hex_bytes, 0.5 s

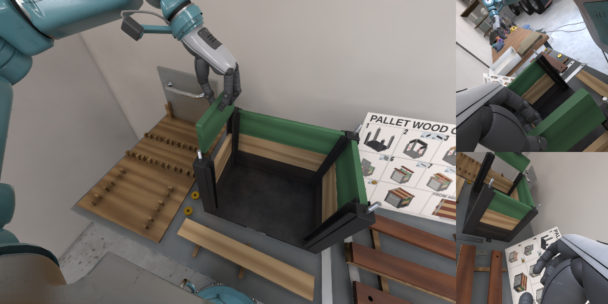R 573 220 31, 0 100 0, -49 0 87, 19, tips 17 23 106, 17 71 107, 6 44 74. L -22 212 337, 0 100 0, -94 0 35, 9, tips 15 -35 125, 24 -58 126, 6 -59 125. Base. Head 20 49. Camera 559, 0 75 66, 100 0 0

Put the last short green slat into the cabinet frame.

800800800800800800CB180080080080080080080080080080E8048618428077AFFFF800800800800800800800800800800800800800800
